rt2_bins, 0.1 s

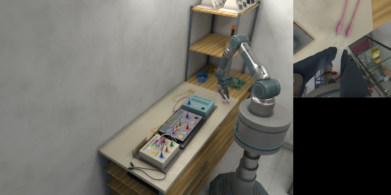R 241 -425 92, -39 2 -92, -85 -39 35, 16. Base. Camera 348 1556 1325, 26 -79 -55, -95 -30 -2

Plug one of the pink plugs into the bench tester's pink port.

0 123 118 123 128 128 128 209 128 128 128
